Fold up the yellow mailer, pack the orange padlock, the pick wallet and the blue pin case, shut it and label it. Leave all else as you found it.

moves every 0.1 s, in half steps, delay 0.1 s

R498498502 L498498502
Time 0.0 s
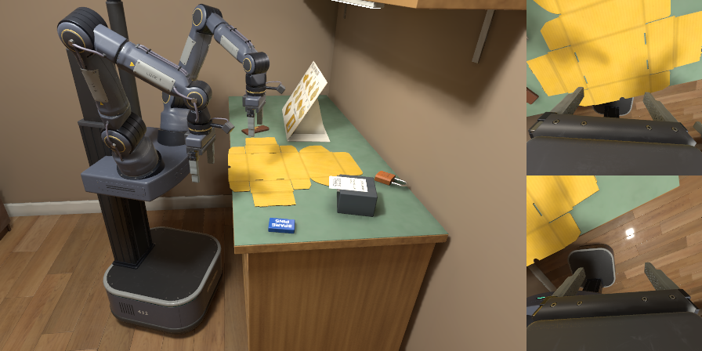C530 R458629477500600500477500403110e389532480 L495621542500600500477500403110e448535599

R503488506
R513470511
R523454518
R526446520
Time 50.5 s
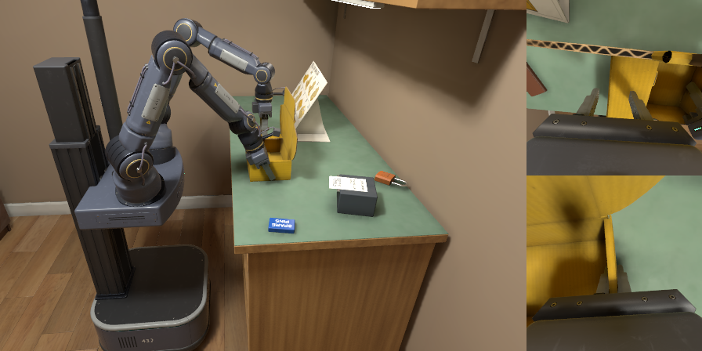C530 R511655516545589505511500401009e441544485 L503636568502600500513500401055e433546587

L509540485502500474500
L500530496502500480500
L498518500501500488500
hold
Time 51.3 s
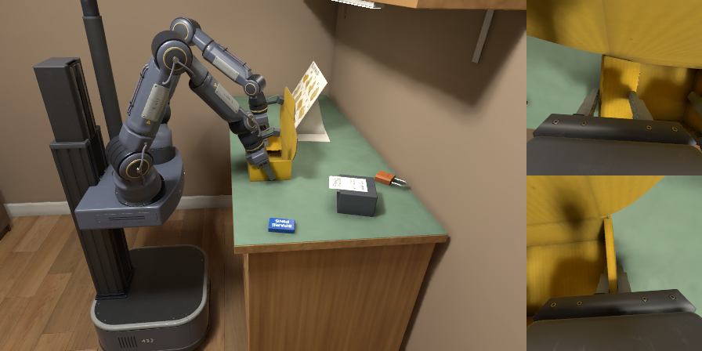C530 R511655516545589505511500401009e441544485 L505644565519598502513500401055e431544585

L497528508504500478500
L497530512505500470485
L497532510505500468500
L497528506503500470490
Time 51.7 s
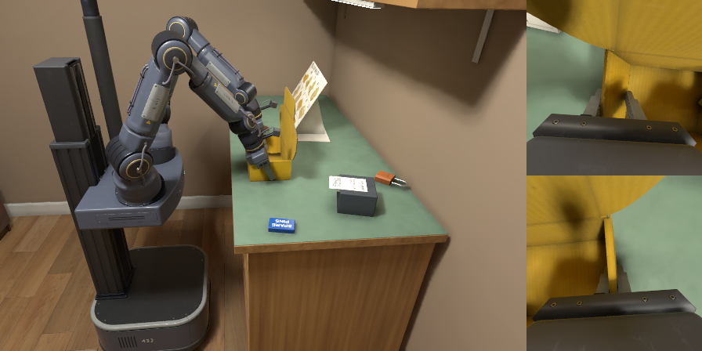C530 R511655516545589505511500401009e441544485 L505650567537593505513500401040e428543582

L497514508502500482486
L497506510501500492490
L497500512502500498490
L497498512500500500490
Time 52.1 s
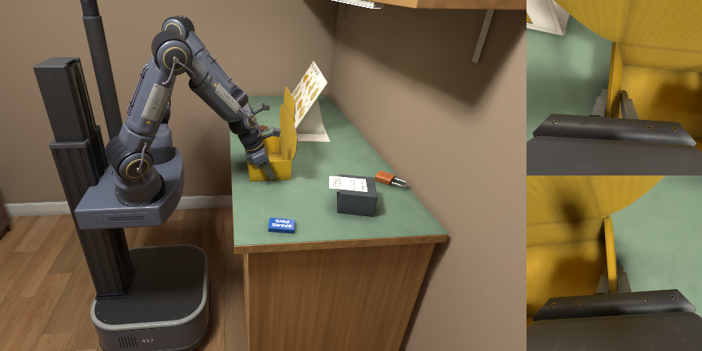C530 R511655516545589505511500401009e441544485 L504653569547588506513500401020e426542575

L497498508500500502490
hold
hold
L500498502502500500495
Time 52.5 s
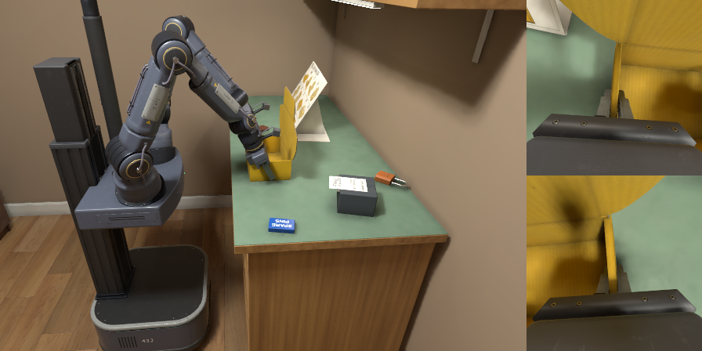C530 R511655516545589505512500401009e441544485 L504653570546588505512500401011e426542577

hold
hold
hold
L500508500
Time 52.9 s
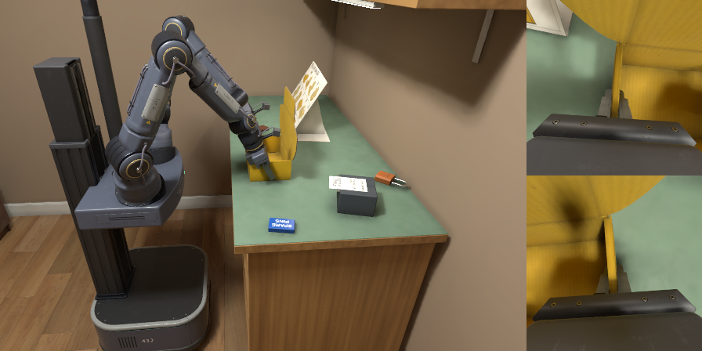C530 R511655516545589505511500401009e441544485 L504653570546588506512500401009e426542577

L500516500
L498522500
L498528500
L498536500
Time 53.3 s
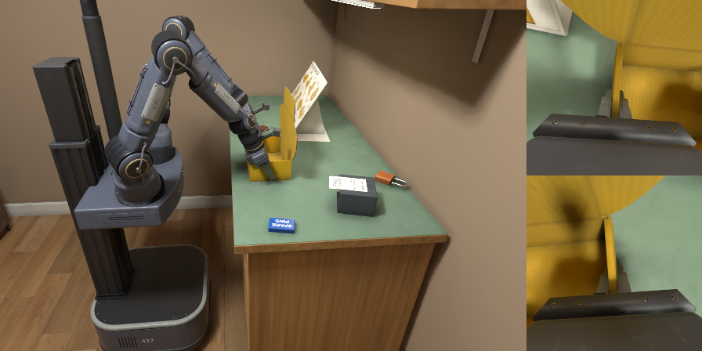C530 R511655516545589505511500401009e441544485 L504653570547588506512500401009e427542576

L498540500
L498540500
L498542500
L498540500500498502500
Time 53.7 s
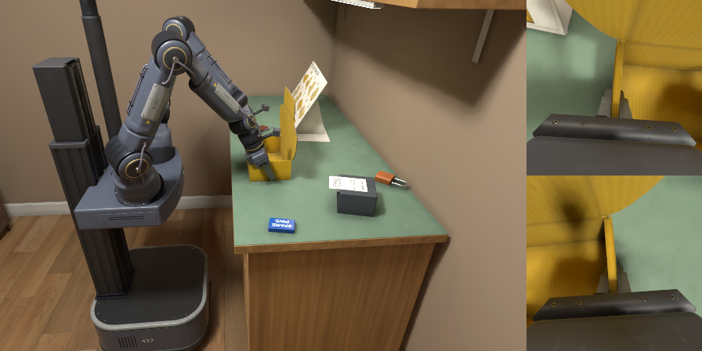C530 R511655516545589505511500401009e442544485 L504654570547588506512500401009e427543575

hold
hold
hold
hold
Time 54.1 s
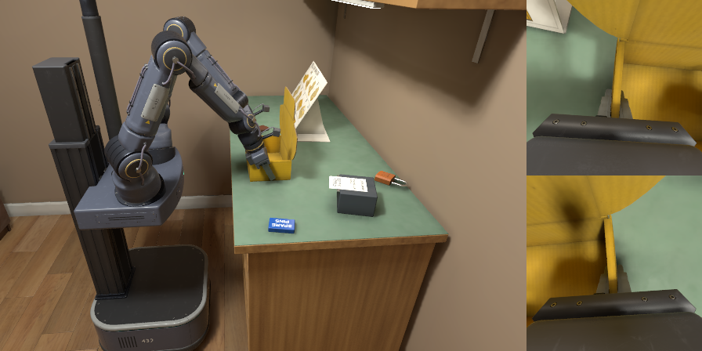C530 R511655516545589505511500401009e442544485 L504655570547588506512500401009e428543575

R504508500501500494513 L500532500500500500513
R504502500 L498518500
R504496502501500494521 L498504498500500500521
L498500498
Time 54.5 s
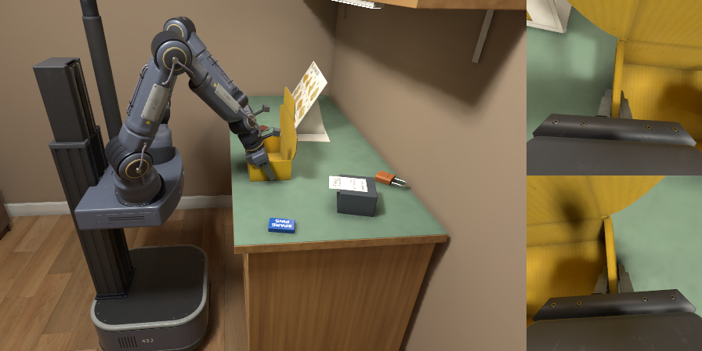C530 R511655516545589505511500401022e441544485 L504655570546588506512500401009e428543575

R504496502
hold
R502494500500500498504 L500496498500498498504
R500472500 L500474500
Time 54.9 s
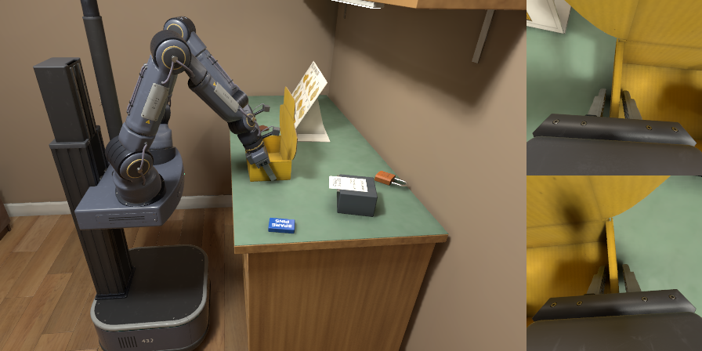C530 R512654516546588506511500401034e440544485 L504655570546589505512500401034e427543576

R500442500500502502506 L498444500500500502506
R496420500497500514500 L494422499499500514500
R488412495496498528500 L490412503498500526516
R473416482497498532500 L472416520498500526500
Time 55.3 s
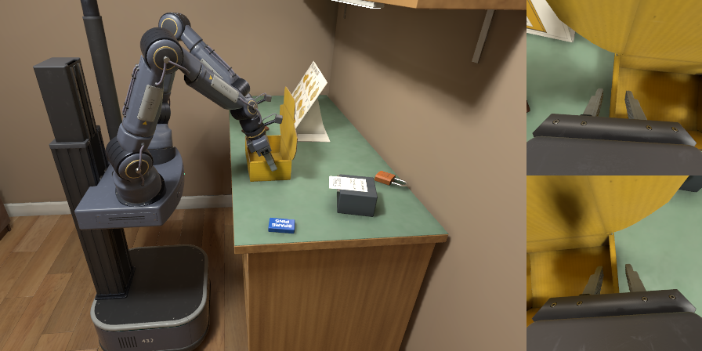C530 R512642516540591504511500401040e437542478 L504642570541591505513500401047e422540583

R457428468497500532500 L451430538496500520517
R441452457497500534500 L431452558496500518500
R440476453495500536500 L422476570498502522517
R448492455495502534500 L417492575498502524500
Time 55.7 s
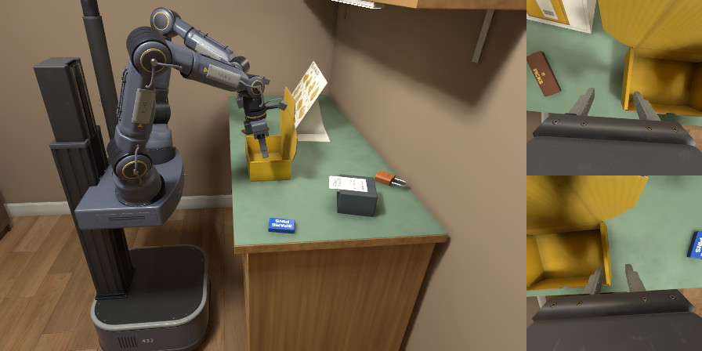C530 R502629509517598502512500401040e431541469 L493629579526597503512500401078e411538595

R459498466497502530500 L415498573498500524500
R477500482498500518500 L422500566498500524500
R491500493 L431500558498500524500
L446500548498500520500
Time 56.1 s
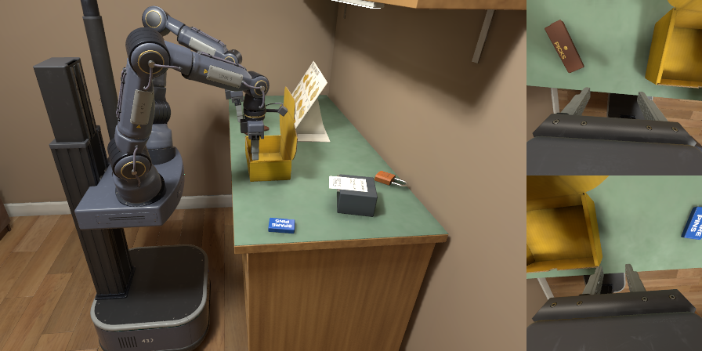C530 R495628503500600501511501401040e431541466 L476628594509600501511500401087e401538604

L461500533499500514500
L478500518
hold
hold
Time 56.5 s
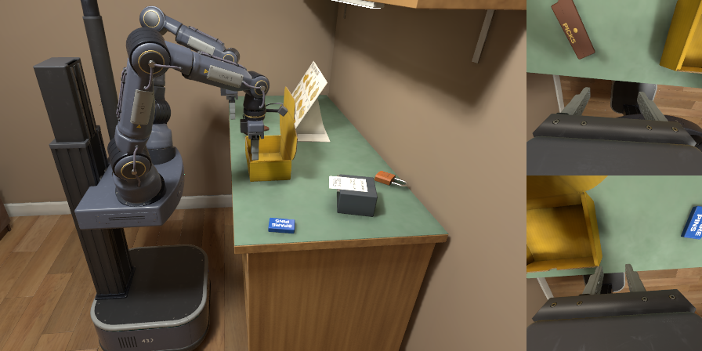C530 R495628503500600500511500401040e431541467 L469628600501600500511499401087e397538606

L498500500
hold
hold
R498500498
R498502498
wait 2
